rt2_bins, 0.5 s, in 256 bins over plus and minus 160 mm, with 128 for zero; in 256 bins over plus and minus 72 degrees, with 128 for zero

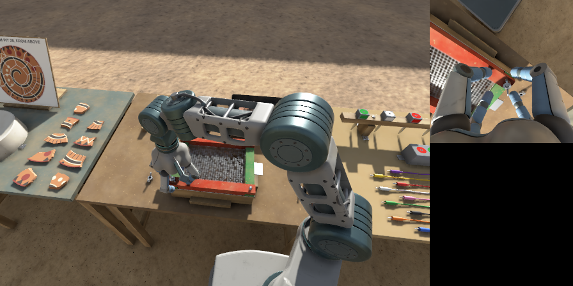R 339 349 109, 0 0 -100, 12 99 0, 59, tips 0 -39 158, 39 0 157, 0 39 157, -39 0 157. Base. Head 9 50. Camera 16 174 689, 64 10 -77, 16 -99 0

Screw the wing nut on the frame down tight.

0 126 136 127 128 128 128 169 128 132 128 125 128 129 128 123 128 132 128 128 128 128 128 128 128
